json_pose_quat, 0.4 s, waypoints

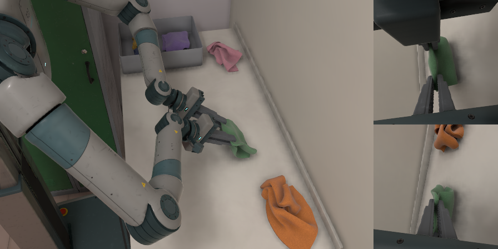R 627 -138 95, 82 4 -58, -58 0 -82, 8. L 628 -51 95, 79 -27 -56, -58 0 -82, 10. Base. Camera 258 -855 1029, 20 65 -73, 95 -30 -1
{"right": {"position": [0.627, -0.138, 0.095], "rotation": [0.338, -0.634, 0.622, -0.312], "gripper": 0.008}, "left": {"position": [0.628, -0.051, 0.095], "rotation": [0.237, -0.576, 0.668, -0.408], "gripper": 0.010}, "base": [0.000, 0.000, 0.000]}

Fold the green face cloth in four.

{"right": {"position": [0.554, -0.141, 0.052], "rotation": [0.341, -0.632, 0.620, -0.314], "gripper": 0.005}, "left": {"position": [0.555, -0.052, 0.053], "rotation": [0.241, -0.574, 0.667, -0.409], "gripper": 0.005}}
